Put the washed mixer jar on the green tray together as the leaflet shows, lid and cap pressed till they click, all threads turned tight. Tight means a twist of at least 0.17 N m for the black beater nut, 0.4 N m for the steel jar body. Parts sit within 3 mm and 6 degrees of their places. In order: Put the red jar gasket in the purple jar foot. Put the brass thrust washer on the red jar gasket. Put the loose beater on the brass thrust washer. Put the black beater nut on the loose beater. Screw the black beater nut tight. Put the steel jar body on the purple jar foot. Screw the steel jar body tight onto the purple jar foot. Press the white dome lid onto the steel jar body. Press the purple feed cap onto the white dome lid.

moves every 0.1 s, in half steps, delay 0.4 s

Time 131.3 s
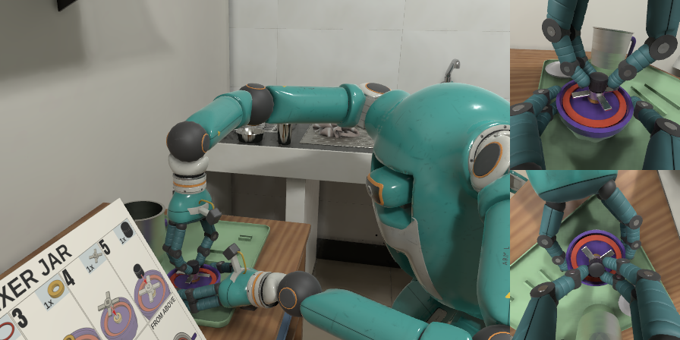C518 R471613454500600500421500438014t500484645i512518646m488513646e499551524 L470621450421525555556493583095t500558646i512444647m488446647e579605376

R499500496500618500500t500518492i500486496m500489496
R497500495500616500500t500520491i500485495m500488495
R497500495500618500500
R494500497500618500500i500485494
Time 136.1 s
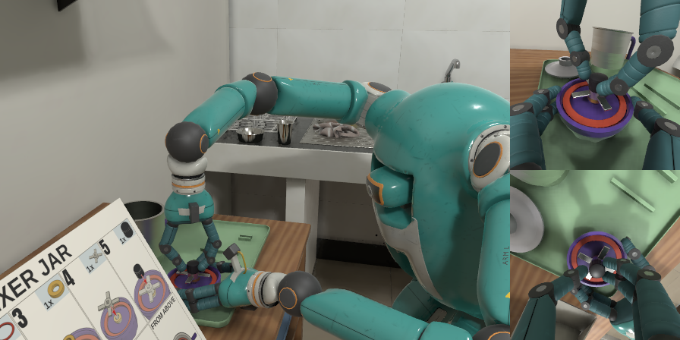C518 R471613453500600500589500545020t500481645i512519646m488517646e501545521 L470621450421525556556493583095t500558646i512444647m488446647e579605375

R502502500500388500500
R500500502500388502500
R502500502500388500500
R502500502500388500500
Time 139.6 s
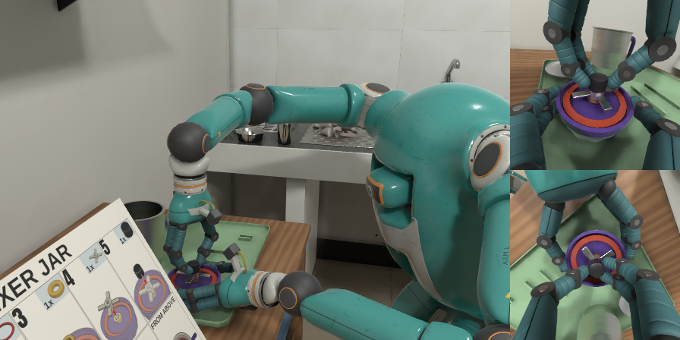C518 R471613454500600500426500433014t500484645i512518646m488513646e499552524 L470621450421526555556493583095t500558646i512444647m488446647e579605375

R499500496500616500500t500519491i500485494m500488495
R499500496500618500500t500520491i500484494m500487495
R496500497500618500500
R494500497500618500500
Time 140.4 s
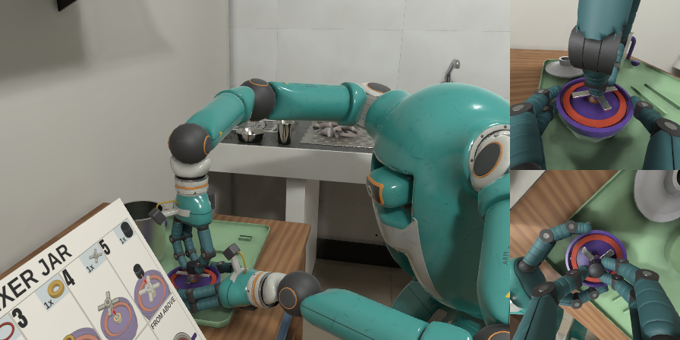C518 R472614453500600500442500581013t500485645i512517646m488512646e500549522 L470621450421526555556493583095t500558646i512444647m488446647e579604375

R493500503500618500500
R493500503500618500500
R493500503500618500500
R495500505500616500500e503484496
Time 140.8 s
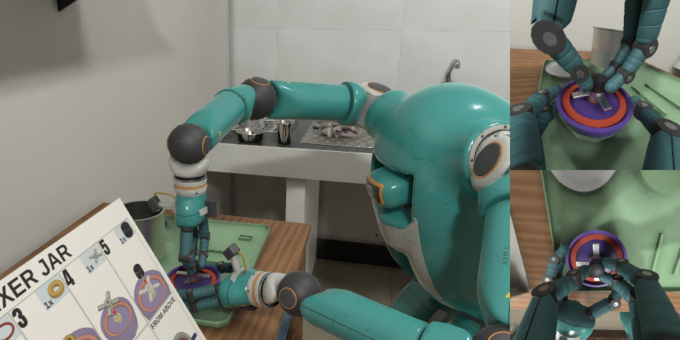C518 R472614453500600500526500596013t500485645i512517646m488512646e500548522 L470621450421526555556493583095t500558646i512444647m488446647e579605375

R495500505500618500500
R497500506500618498500
R497500506500618498500
R499500506500616500500
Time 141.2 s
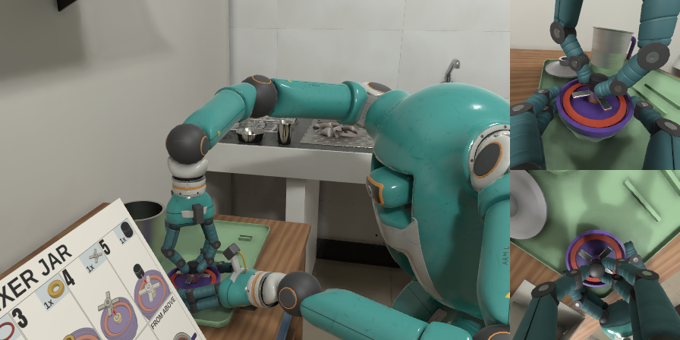C518 R471614453500600500591500541013t500485645i512517646m488512646e501546521 L470621450421526555556493583095t500558646i512444647m488446647e579605375

R501500506500618500500
R501500504500616500500
R501498504500614498500
R502498502500592498500
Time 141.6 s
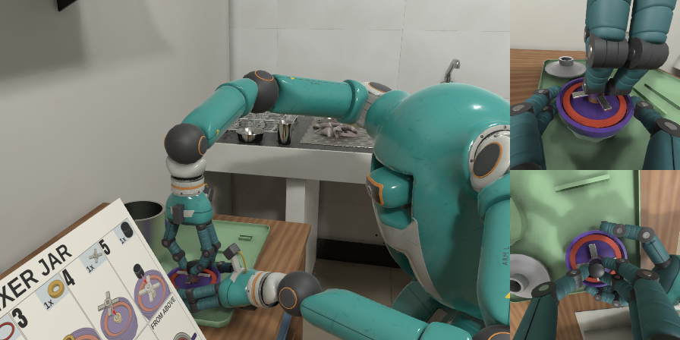C518 R470614453500600500590500455012t500485645i512517646m488512646e501544520 L470621450421525555556493583095t500558646i512444647m488446647e579605375

R502500502500566500500
R502498500500534500500
R500498500500510500500
hold
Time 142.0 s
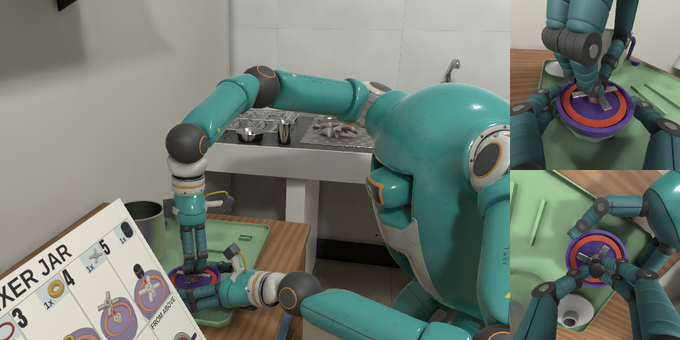C518 R471614454500600500515500401012t500485645i512517646m488512646e502541520 L470621450421525556556493583095t500558646i512444647m488446647e579605375

hold
hold
hold
R500498500
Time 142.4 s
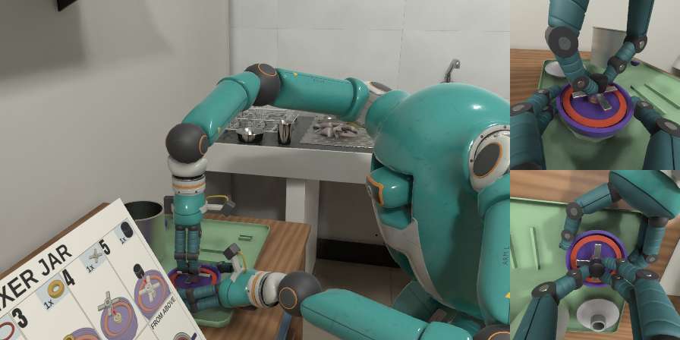C518 R471614454500600500493500400012t500485645i512517646m488512646e502540520 L470621450421526556556493583095t500558646i512444647m488446647e579605375

hold
Rt500513494i500487495m500492497
Rt500513495m500493497
hold
Rt500510496i500490497m500494498
R500498500500498500500t500504498i500497499m500498499
R500498500500494500500t500499500i500501500m500501500
R500498500500488500500t500498500i500502500m500502500
R500498500500478500500t500497500i500503500m500503500 Lt500473500m500520500
R500500500500444500500
R498502498500408500500m500502500
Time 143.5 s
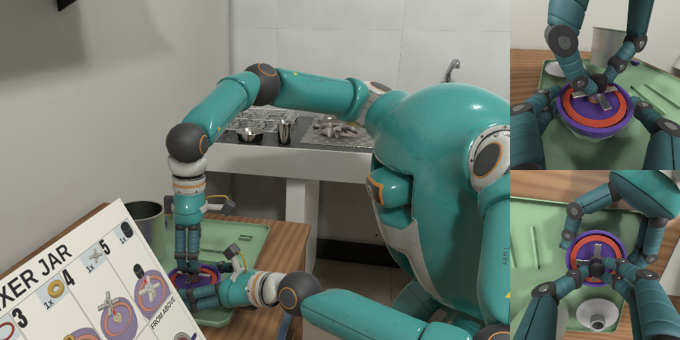C518 R471614454500600500494500400015t500484645i512518647m488513646e502540520 L470621450421526556556493583095t500558646i512444647m488446647e579605375

R498502498500392500500i500499500
R498502498502392500500
R498500498502390502500t500499500m500503500
R501500496500388500500
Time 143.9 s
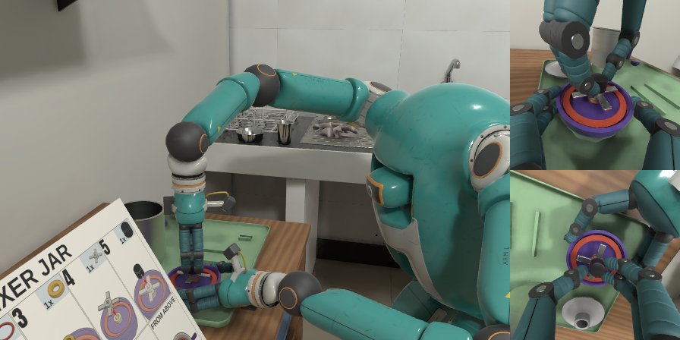C518 R471613454500600500526500404020t500481645i512521647m488516646e502540521 L470621450421526556556493583095t500558646i512444647m488446647e579605375

R498500498500390500500
R498502498500390502500t500499500
R501500496500390500500e502502500
R502500498500390500500
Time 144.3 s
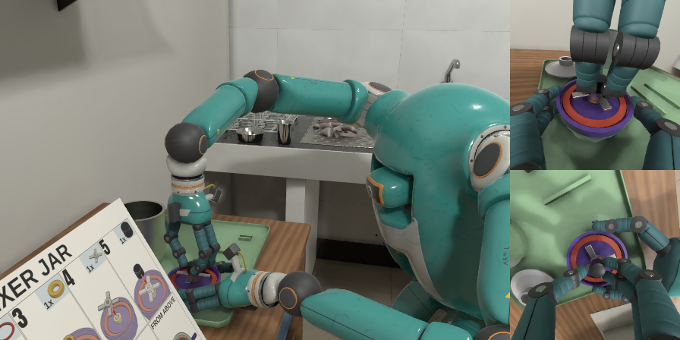C518 R471613453500600500589500455022t500481645i512521647m488518646e501544521 L470621450421526556556493583095t500558646i512444647m488446647e579605375

R502500498500392500500
R502502498500390500500
R502500498500390502500
R502500500500390502500t500499500m500501500
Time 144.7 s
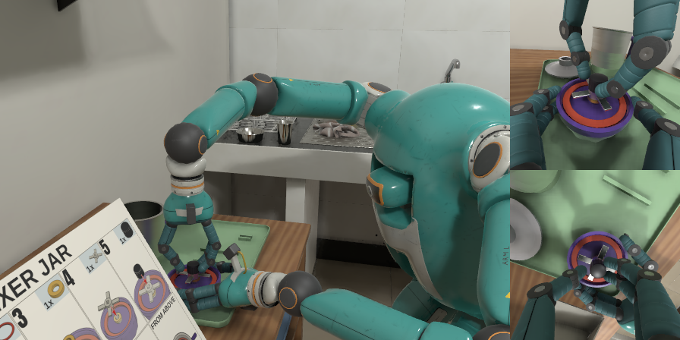C518 R471613453500600500594500535023t500480645i512521647m488520646e501545521 L470621450421526556556493583095t500558646i512444647m488446647e579605375

R502500502500390500500
R504502503500394500500
R502500500500412500500
R500500500500436500500
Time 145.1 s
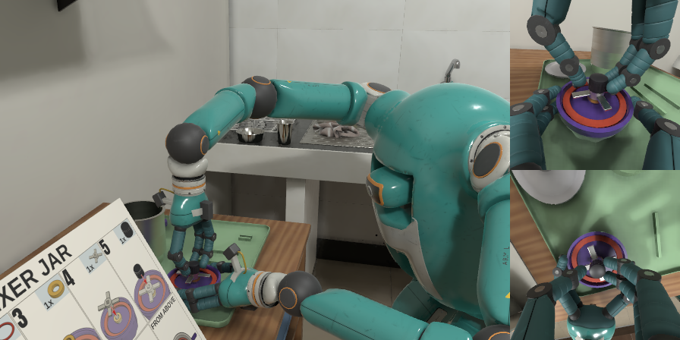C518 R471613453500600500527500596024t500479645i512520647m488520646e500547522 L470621450421526556556493583095t500558646i512444647m488446647e579605375

R500500500500466500500
hold
R500500500500498500500
hold
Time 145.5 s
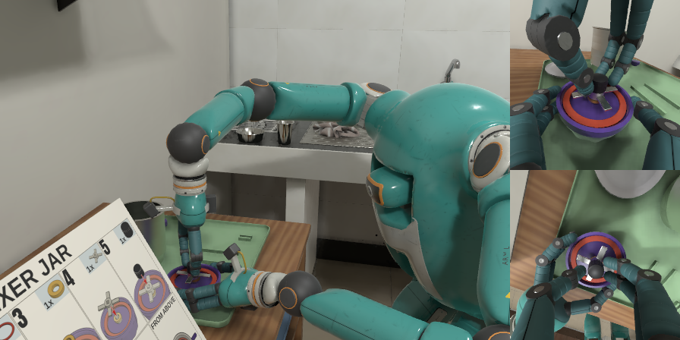C518 R472613453500600500467500594025t500479645i512520647m488520646e500549522 L470621450421526556556493583095t500558646i512444647m488446647e579605375

hold
hold
hold
hold
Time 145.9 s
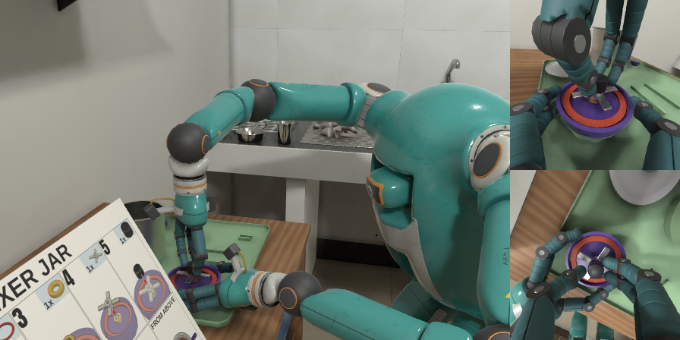C518 R472613453500600500458500591025t500479645i512520647m488520646e500549522 L470621450421526556556493583095t500558646i512444647m488446647e579605375

R500502500
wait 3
R500500500500504500500t500504500i500495500m500495500
R500500498500508500500
R498500498500510500500t500504500i500495500
R498500500500510500500t500504500m500495500
R500500500500510500500t500501500i500498499m500499500
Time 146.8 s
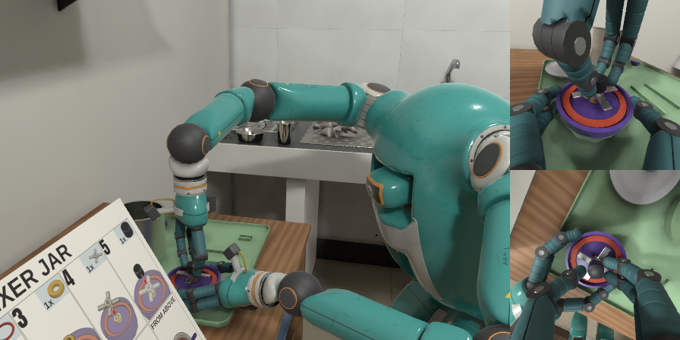C518 R472614453500600500458500591025t500479645i512520647m488520646e500549522 L470621450421526556556493583095t500558646i512444647m488446647e579605375

R500500500500514500500t500511496i500491497m500491497
R500502500500524500500t500522489i500482492m500483492
R498500500500538500500t500525487i500480491m500481491
R498500500500566500500t500519491i500484494m500485494
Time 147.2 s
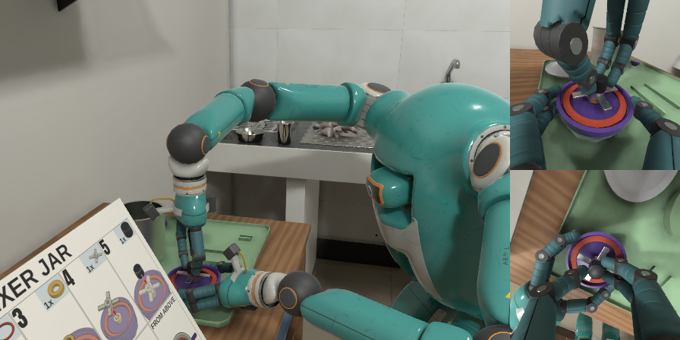C518 R472614453500600500465500593018t500482645i512517647m488516647e500549522 L470621450421526556556493583095t500558646i512444647m488446647e579605375

R498500498500592500500i500486494m500486494
R498500500500606500500
R498500500500608500500e505484495
R496500499500608500500
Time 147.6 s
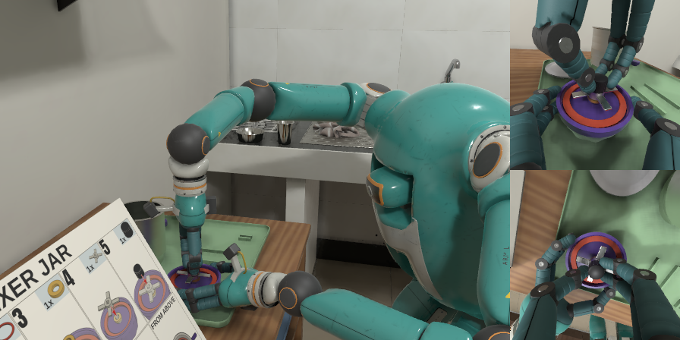C518 R471614453500600500483500598013t500484645i512514646m488514646e500549522 L470621450421526556556493583095t500558646i512444647m488446647e579605375

R496500499500608500500
R498500502498610500500t500520490i500484493m500484493
R498500502498610500500t500523488i500482492m500482492
R496500501500610500500t500525487i500480491m500480491
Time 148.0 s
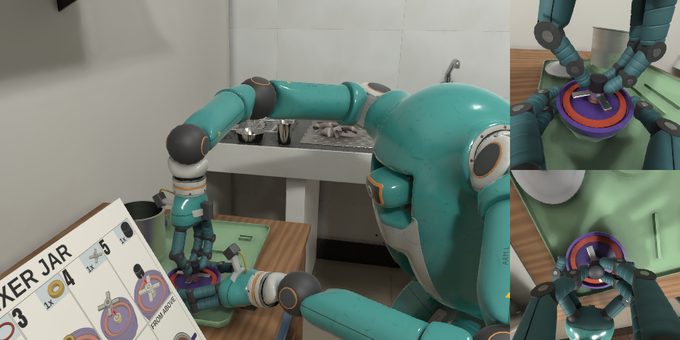C518 R471614453500600500562500578013t500484645i512514646m488514646e501546521 L470621450421526555556493583095t500558646i512444647m488446647e579604375

R498500502500608500500t500520490i500484493m500484493
R498500502500608500500t500521490i500483493m500483493
R498500502500604500500t500523488i500481492m500480491
R498500502500586500500t500526486i500478490m500478490
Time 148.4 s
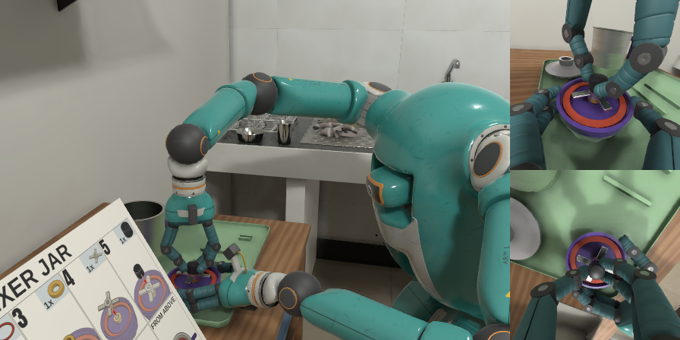C518 R471614453500600500599500517013t500484644i512514646m488515646e501545521 L470621450421526555556493583095t500558646i512444647m488446647e579604375

R498500502498564500500
R498500502500534500500
hold
R496500499500502500500
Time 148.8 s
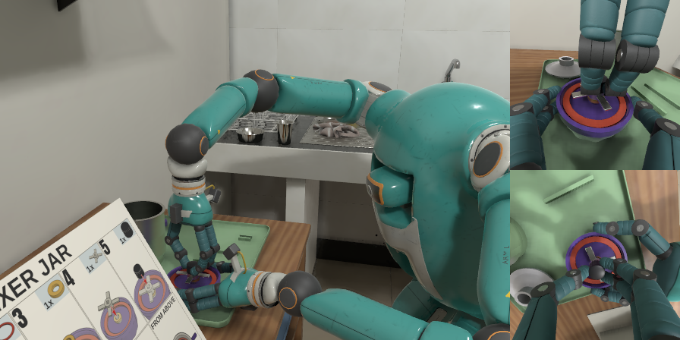C518 R471614454500600500580500441013t500485644i512515646m488515646e501543521 L470621450421526555556493583095t500558646i512444647m488446647e579604375

hold
Rt500520490i500484493m500483493
R498500500500496500500t500507497i500494498m500494498
R498500500500492500500t500499500i500501500m500501500
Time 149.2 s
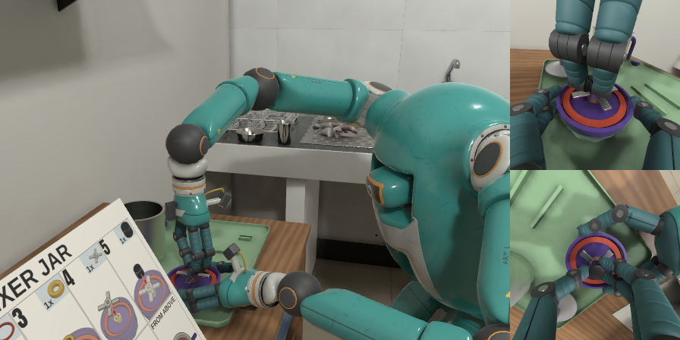C518 R471614454500600500559500419012t500485644i512514646m488515646e502542521 L470621450421526555556493583095t500558646i512444647m488446647e579604375

R498500500500488502500t500498500i500502500m500502500
R498500500502476502500t500497500i500503500m500503500
R498500500502440500500t500498500
R498500498500402500500
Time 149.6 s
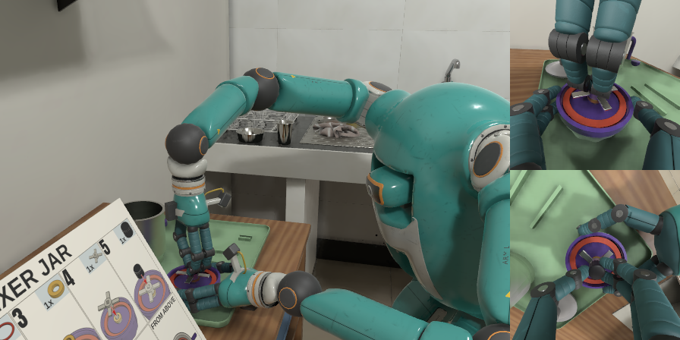C518 R471614454500600500559500420013t500484644i512515646m488515646e501543521 L470621450421526555556493583095t500558646i512444647m488446647e579604375

R498502498500386500500t500501500
R500500498500384500500t500501500
R502500498500382500500i500499499
R500500498500384502500i500500499m500501500
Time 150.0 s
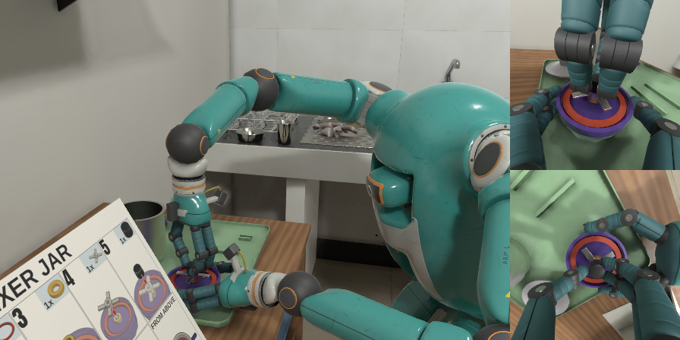C518 R471614454500600500577500436020t500481644i512519647m488518646e501543521 L470621450421526555556493583095t500558646i512444647m488446647e579604375

R502500498500384502500t500499500i500501500
R502500498502382500500
R502502500502382500500
R504502499500384500500
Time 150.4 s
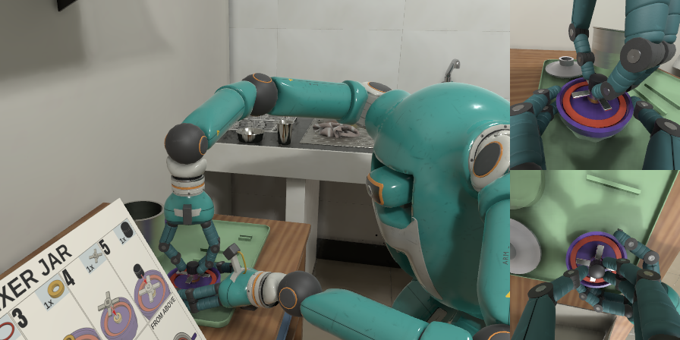C518 R471614453500600500596500528020t500482645i512519646m488518646e501546521 L470621450421526555556493583095t500558646i512444647m488446647e579604375

R502500500500384500500t500499500m500501500e499500504
R502498500500386500500
R502498500500408502500t500498500
R502500502500436500500t500498501
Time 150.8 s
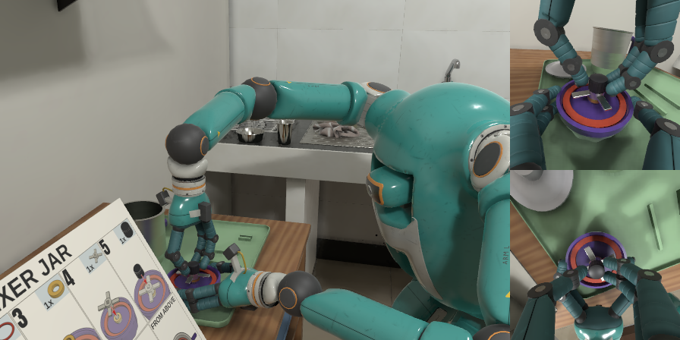C518 R471614453500600500548500588021t500481645i512520646m488519646e500548521 L470621450421526555556493583095t500558646i512444647m488446647e579604375

R500502502500466500500
hold
hold
R500500498500504500500t500504500i500497500m500496500
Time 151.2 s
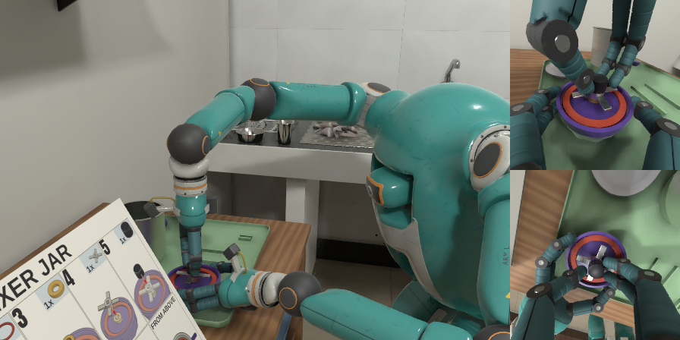C518 R472614453500600500470500596023t500480645i512520646m488520646e500548522 L470621450421526555556493583095t500558646i512444647m488446647e579605375

R500500498500508500500t500505500i500496500
R500500500500510500500t500505500m500496500
R498500500500510500500t500505500i500496500m500496500
R498500500500512500500t500500499i500501500m500496500
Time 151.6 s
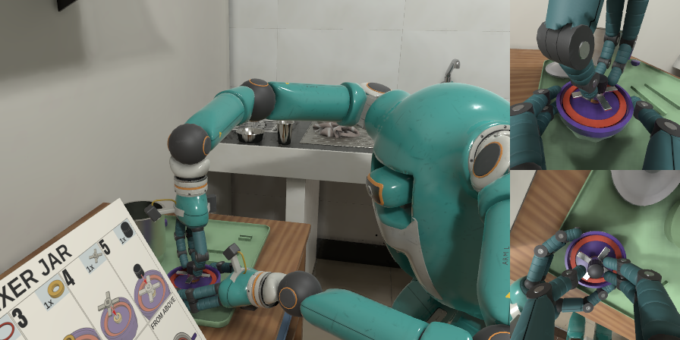C518 R472614453500600500456500590024t500478645i512520646m488520646e500549522 L470621450421526555556493583095t500558646i512444647m488446647e579605375

R500500500500514500500t500501499i500499500m500501500
R500500500500524500500t500512495i500492497m500492497
R498500500500538500500t500523490i500483493m500485493
R498502498500568500500t500526487i500480491m500481491
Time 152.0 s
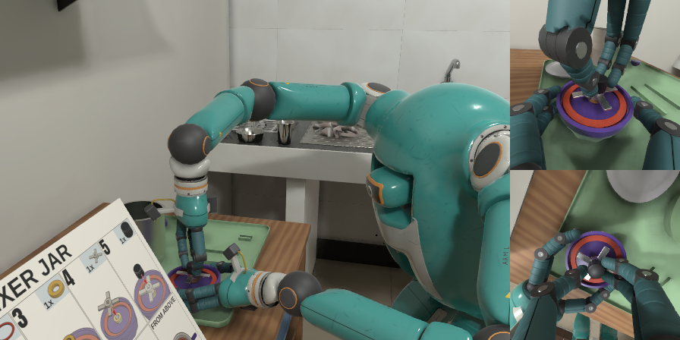C518 R472614453500600500463500593017t500483646i512517647m488516647e500549522 L470621450421526555556493583095t500558646i512444647m488446647e579605375

R496502499500598500500t500525487i500480491m500482492
R496502499500610500500t500526486i500479491m500482492
R496502501498614500500i500478490m500481491
R496502501498614500500t500527485i500477490m500480491
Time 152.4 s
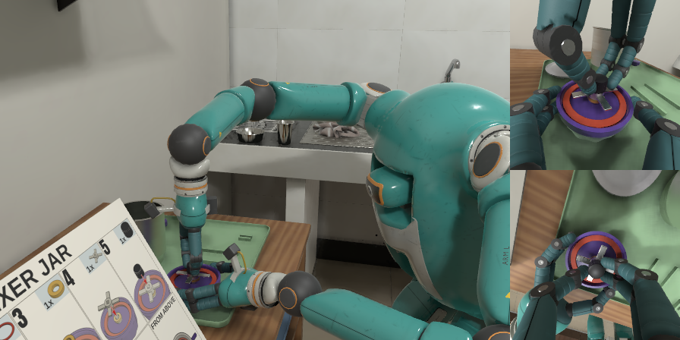C518 R472614453500600500480500598014t500484645i512516646m488514646e500549522 L470621450421526555556493583095t500558646i512444647m488446647e579605375

R496502501500614498500
R496502501500616498500e505488495
R497502504500614500500
R497502504500614500500
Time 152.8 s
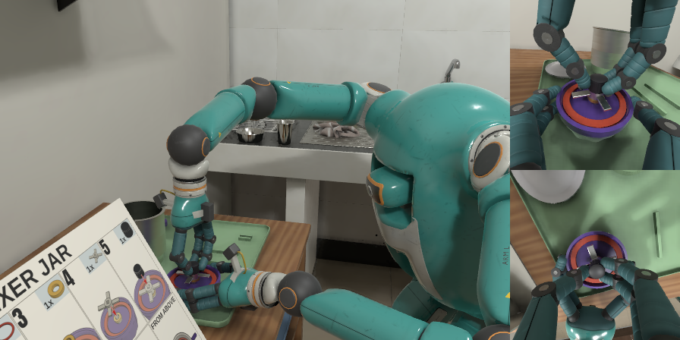C518 R471614453499600500556500583012t500485644i512516646m488513645e500548521 L470621450421526555556493583095t500558646i512444647m488446647e579605375

R497502504500612500500
R499502504500602500500
R500502502500588500500
R500502502498574500500
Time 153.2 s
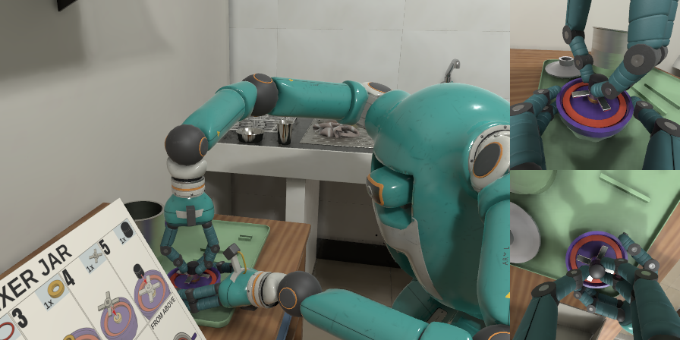C518 R471614453500600500599500512012t500485644i512516646m488513645e501545521 L470621450421525556556493583095t500558646i512444647m488446647e579605375

R498502500498558500500i500480491m500477490
R496502499500536500500
hold
Lt500472500m500519499
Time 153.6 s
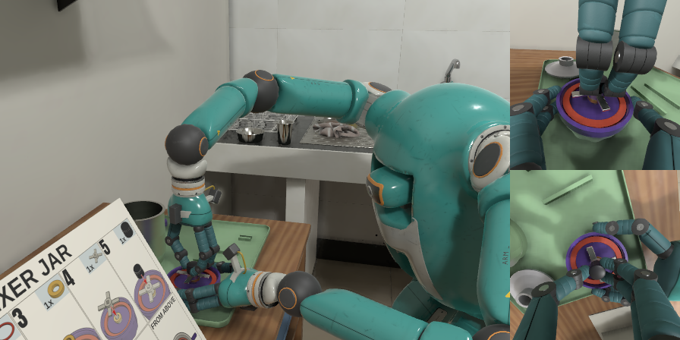C518 R471614454500600501580500440012t500486644i512514646m488515646e501544521 L470621450421526556556493583095t500558646i512444647m488446647e579604375

hold
R496500497500504500500
R496500499500514500500
R498502500500526500500
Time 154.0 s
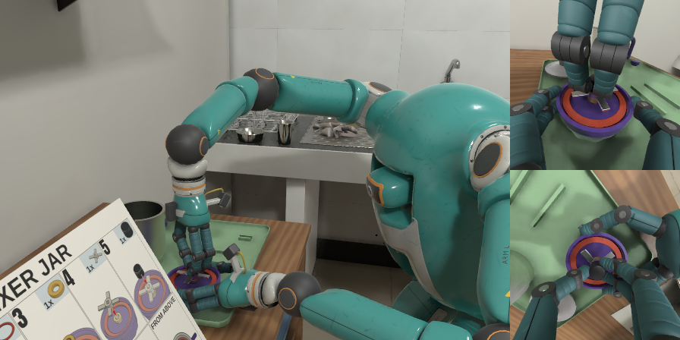C518 R471614454500600500561500421012t500486644i512514646m488516646e501543521 L470621450421525556556493582095t500558646i512444647m488446647e579604375

R498502500500532502500
R496500499500528502500t500526486m500476489
R494500499500516500500
R494500499500506500500
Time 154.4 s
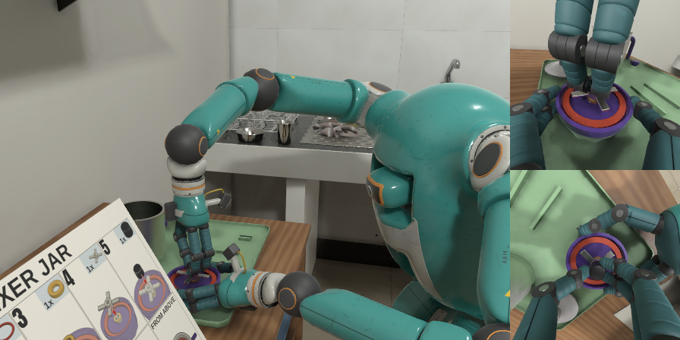C518 R471614454501600500556500417012t500486644i512514646m488516646e501543521 L470621450421525556556493582095t500557646i512444647m488445647e579604375

Ri500483492m500474488
hold
Rt500520490i500487494m500480491
Rt500507497i500496498m500493498
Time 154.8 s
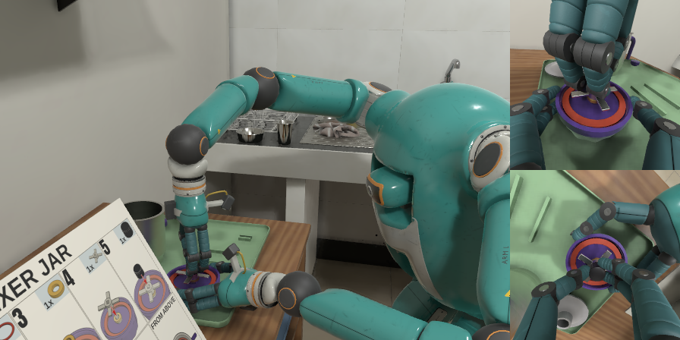C518 R471614454501600500542500409011t500486644i512512645m488516646e501542521 L470621450421525556556493582095t500557646i512443647m488445647e578604375

R494498499t500499500i500501500m500501500
R494496499t500498500i500502500m500502500
R494492497t500497500i500503500m500502500
R496486497t500496500i500504500m500503500
R496480497t500487500i500515500m500511499
R498476502t500479501i500525500m500519500
R500474502500496500500t500473501i500532499m500525500
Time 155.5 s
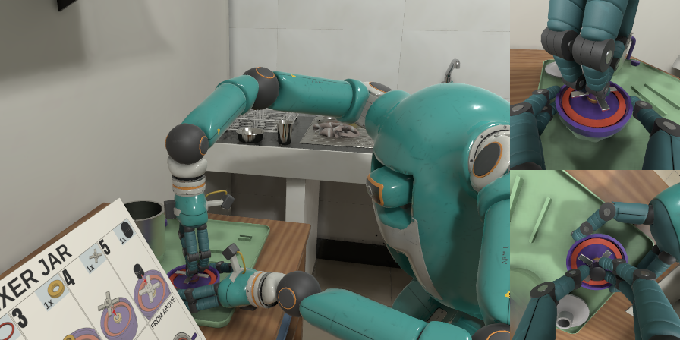C518 R471614454501600500541500409017t500483645i512515646m488520647e502542521 L470621450421525556556493583095t500557646i512443647m488445647e579604375

R498468502500486500500t500472500i500529500m500527500
R495464503500478500500t500472500i500527500m500528500
R495462505500472500500t500476500i500523501m500522500
R493460509500468500500t500485500m500517499
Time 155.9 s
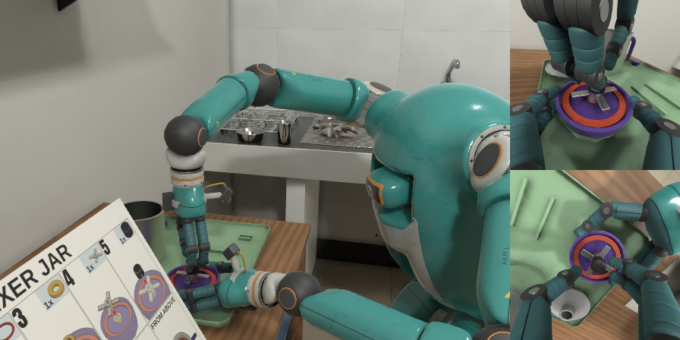C518 R470610455500600500541500409046t500469645i512532646m488532647e502540521 L470621450421525556556493583095t500557646i512443647m488445647e579605375

R490458511500466500500t500490500i500508500
R490458511500464500500t500494500
R488460514500464500500m500502500
R483464520500464500500t500500499
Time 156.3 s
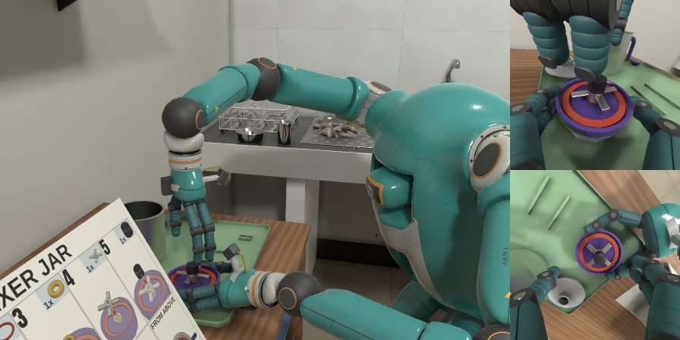C518 R469602455500600500557500418110t500436646i512565647m488562647e502537522 L470621450421525556556493583095t500557646i512443647m488445647e579605375

R478470525500464500500t500501500
R476476527500464500500
R473482530502464500500
R469488534502464502500
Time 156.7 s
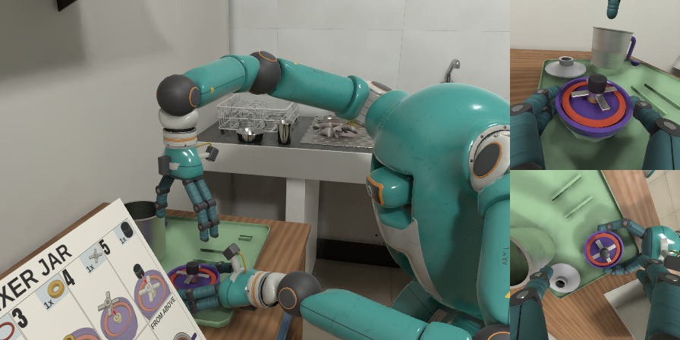C518 R467593458500600500577500436123t500429646i512569647m488569646e502534524 L470621450421525556556493583095t500557646i512443647m488445647e579605375

R469492534500464502500
R471496534500464500500
R471498534500464500500
R471500534500464500500
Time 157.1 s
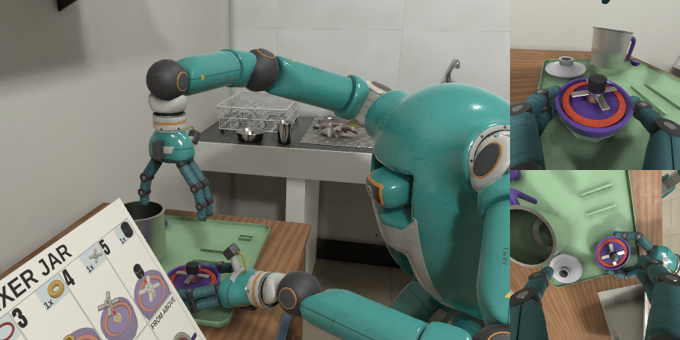C518 R460587466500600500593500463122t500430646i512569647m488569647e501533528 L470621450421525556556493583095t500557646i512443647m488445647e579605375

R469500534500464500500
R471500534502464500500
R471500534502464500500
R471500532500466500500
